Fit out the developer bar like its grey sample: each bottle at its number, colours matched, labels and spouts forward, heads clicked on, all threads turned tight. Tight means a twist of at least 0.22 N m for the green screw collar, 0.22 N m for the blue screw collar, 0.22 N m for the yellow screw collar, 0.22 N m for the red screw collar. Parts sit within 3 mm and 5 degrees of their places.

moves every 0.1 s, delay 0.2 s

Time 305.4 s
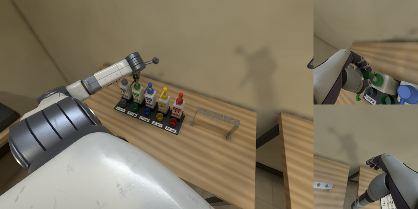C552 R605548334500600500569500572096t515488623i521606624m504606625r487607622l472604602e615528243 L471633405498600506537507407014t515468624i525440625m507438625r490457556l478458551e413594330 E544552

L500514500
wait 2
L499507500
L500502500498499500500
L500502501499493500500
L500502500499488500500e512506506
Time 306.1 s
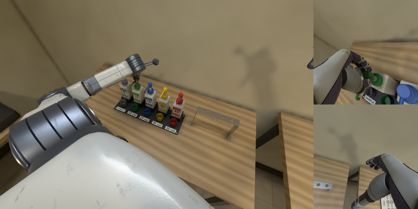C552 R605548334500600500569500572096t515488623i521606624m504606625r487607622l472604602e615529243 L471634405498600507537507407014t514468624i525440625m508438625r490457556l478458551e413594330 E544552

L500502499500490501500
L500502500500496501500t507465484i496515494
hold
hold
L500502500500498500500
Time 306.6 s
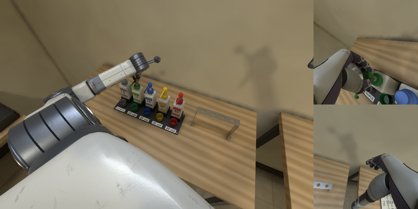C552 R605548334500600500569500572096t515488623i521606624m504606625r487607622l472604602e615528242 L470634405497600506548507413014t513468624i525441625m508437625r490457556l478458551e416596331 E544552

L500502500500496500500
L500502500499496500500
hold
hold
Lt509466484m497519491
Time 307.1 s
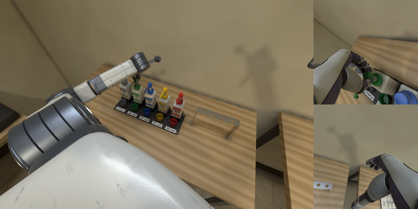C552 R605548334500600500569500572096t515488623i521606624m504606625r487607622l472604602e615528242 L471634405496600505551506415014t512468624i525441625m508437625r490457556l478458551e418597332 E544552

Lt507473490i497512496m498514494
Lt502491498i499504499m500505499
Lt499501500i500499500m501499500
Lt499503500i500497500m501497500
Lt500504500i500495500m501495500
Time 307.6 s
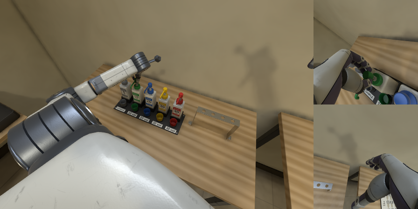C552 R605548334500600500569500572096t515488623i521606624m504606625r487607622l472604602e615528242 L471634405496600505552506415015t513469624i525440625m507437626r490457556l478458551e418597332 E544552

Lt501509500i500490500m501491500r500500503l500501501
Lt502507500i499491500m499494500r500501504l501502505
Lt502504500i499495500m499498500r500502507l500501504
Li499499500r500501504l500501503
Lt501499500r500499503l500500502
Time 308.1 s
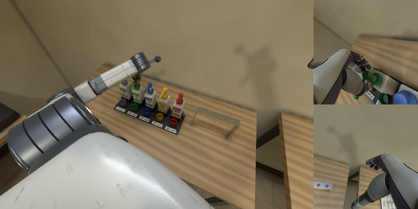C552 R605548334500600500569500572096t515488623i521606624m504606625r487607622l472604602e615528242 L471634404496600505552506415033t513477624i525430625m508428626r490458559l479459553e418597331 E544552

L500498500r500500502
L499488500l500500502
L496477499500501500500r500500502
L486468496500503500500r500500502l500500502
L473463492500506500500r500501501
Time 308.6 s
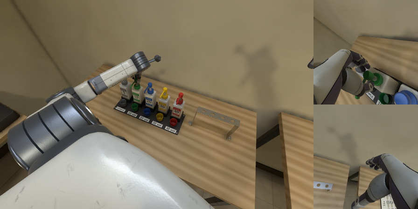C552 R605548334500600500569500572096t515488623i521606624m504606625r487607622l472604602e615528242 L470632404497600505552506415033t515477624i524429625m507429626r490459564l478460557e418596332 E544552

L463463488500508500500r500501501
L458466486500509500500l501501501
L458470487500509500500
L461476489500508500500
L471486492500506500500
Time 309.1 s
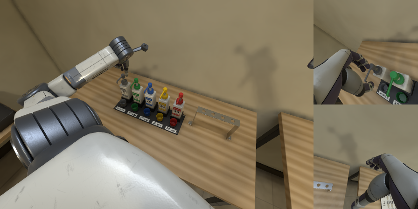C552 R605548334500600500569500572096t515488623i521606624m504606625r487607622l472604602e615528242 L456614400497600505542506409033t515477624i524429625m507429626r490460566l478460559e404587324 E544552

L481498495500504500500
L490503497
hold
hold
L500500501
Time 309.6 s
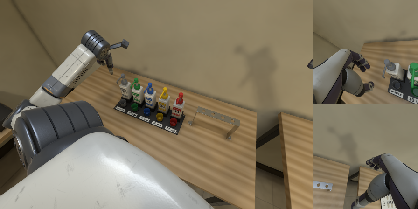C552 R605548334500600500569500572096t515488623i521606624m504606625r487607622l472604602e615528242 L442608396498600505532506405033t515477624i524429625m507429626r490460566l479461560e399592312 E544552

hold
hold
hold
hold
hold
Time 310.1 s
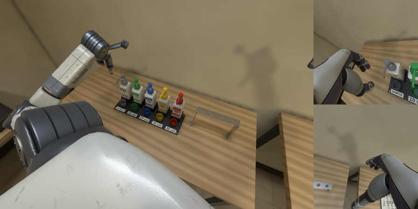C552 R605548334500600500569500572096t515488623i521606624m504606625r487607622l472604602e615528242 L442608396498600505532506406033t515477624i524429625m507429626r490460566l479461560e399592312 E544552

hold
hold
hold
hold
hold
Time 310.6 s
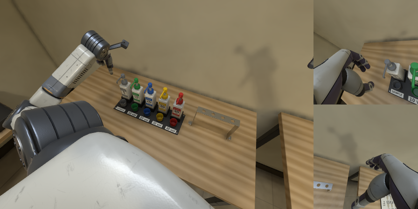C552 R605548334500600500569500572096t515488623i521606624m504606625r487607622l472604602e615528242 L442608396498600505532506406033t515477624i524429625m507429626r490460566l479461560e399592312 E544552

done
